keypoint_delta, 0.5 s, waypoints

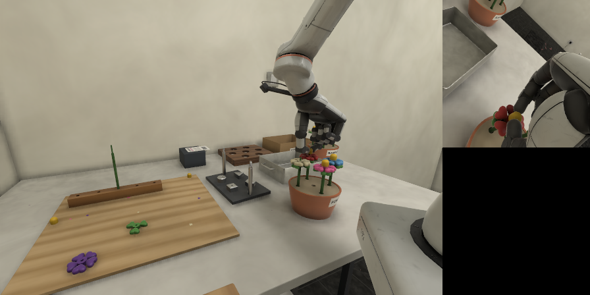R 278 198 611, 0 100 -2, 86 1 52, 3, tips 25 49 154, 25 83 157, 9 63 92, -14 60 82, -31 59 74. Base. Camera 365, 0 27 96, 100 1 0

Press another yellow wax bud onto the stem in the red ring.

R503514504498499493490500488t501511495i502489494m500501497r499501498l500501498 B500500500
